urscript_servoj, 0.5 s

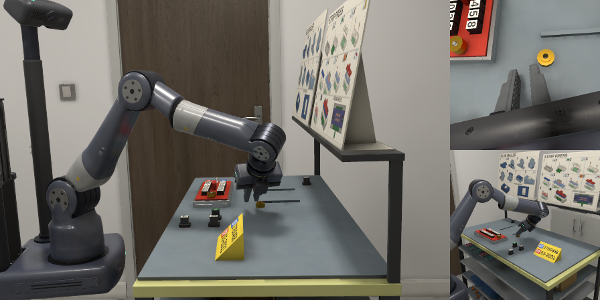R joints 27 46 61 36 99 -125, 538 -103 47, -6 68 -73, 100 9 0, 16. Torso joints 363. Base. Camera 351 -1225 342, 11 98 -15, 99 -11 -4
servoj([0.4790, 0.7969, 1.0589, 0.6236, 1.7230, -2.1898])
rq_move(219)
set_torso([0.363])
set_base([0.000, 0.000, 0.0000])

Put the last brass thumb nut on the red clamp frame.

servoj([0.4872, 0.8165, 1.0602, 0.6396, 1.7303, -2.2029])
rq_move(166)
set_base([0.000, 0.000, -0.0001])
